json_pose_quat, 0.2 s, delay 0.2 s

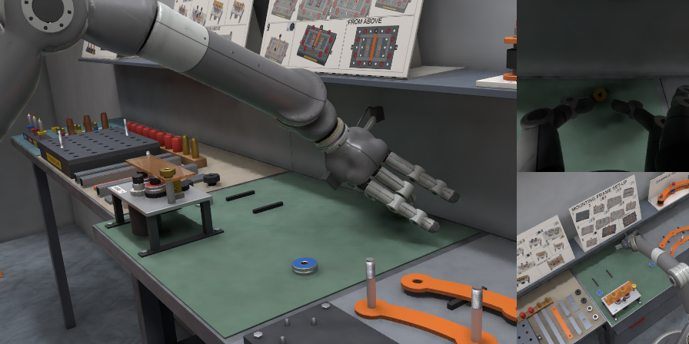R 779 -337 37, 57 -34 -75, -44 -90 7, 26, tips 0 -26 158, 30 122 159, 0 23 160, -30 123 158. Base. Camera -132 -749 388, 76 60 -27, 60 -80 -9
{"arm": {"position": [0.779, -0.337, 0.037], "rotation": [0.111, 0.915, -0.199, 0.334], "gripper": 0.026, "thumb": [0.000, -0.026, 0.158], "index": [0.030, 0.122, 0.159], "middle": [0.000, 0.023, 0.160], "ring": [-0.030, 0.123, 0.158]}, "base": [0.000, 0.000, 0.000]}

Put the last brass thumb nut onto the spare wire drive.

{"arm": {"position": [0.796, -0.343, 0.018], "gripper": 0.033, "thumb": [0.000, -0.029, 0.157], "index": [0.030, 0.126, 0.156], "middle": [0.000, 0.027, 0.160], "ring": [-0.030, 0.125, 0.157]}}
